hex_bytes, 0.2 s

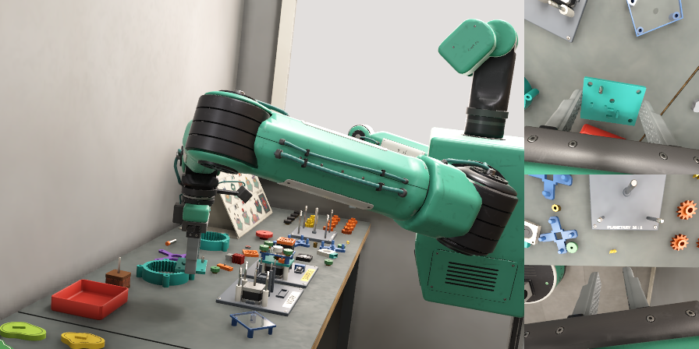R 318 366 1961, -1 100 -1, 7 1 100, 30. L -99 383 1247, 0 100 0, 3 0 -100, 75. Base. Camera 493, 2 15 99, 99 -10 0

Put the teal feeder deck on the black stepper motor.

800800800800800800B919336F57378077FCC865C7800800800
